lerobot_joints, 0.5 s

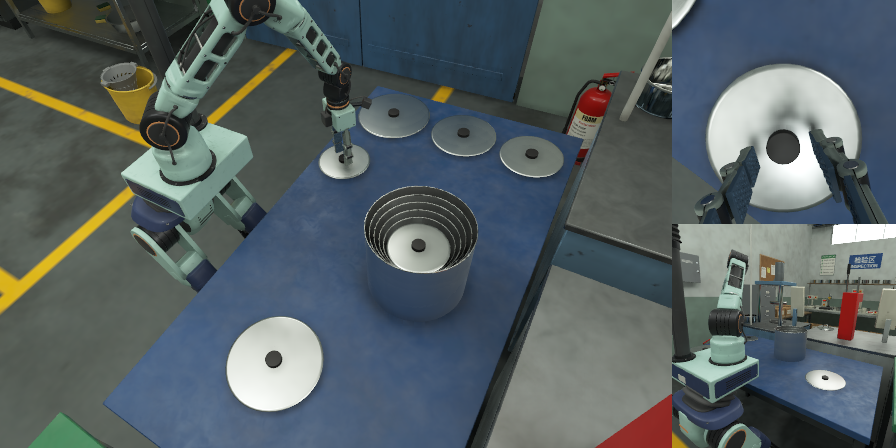R joints -35 40 26 115 -31 32 25, 273 366 42, -1 1 -100, 84 -55 -1, 54. Torso joints 330. Base. Camera 866 -507 971, -39 51 -77, 85 51 -9
{"j1.pos": -34.6, "j2.pos": 39.6, "j3.pos": 26.0, "j4.pos": 115.2, "j5.pos": -30.9, "j6.pos": 31.7, "j7.pos": 25.5, "grip.pos": 39, "t1.pos": 330.1, "forward.pos": 0.0, "left.pos": 0.0, "turn_left.pos": 0.0}

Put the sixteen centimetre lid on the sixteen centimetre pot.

{"j1.pos": -35.7, "j2.pos": 40.8, "j3.pos": 24.8, "j4.pos": 114.9, "j5.pos": -31.8, "j6.pos": 30.7, "j7.pos": 26.3, "grip.pos": 39, "t1.pos": 330.1, "forward.pos": 0.0, "left.pos": 0.0, "turn_left.pos": 0.0}
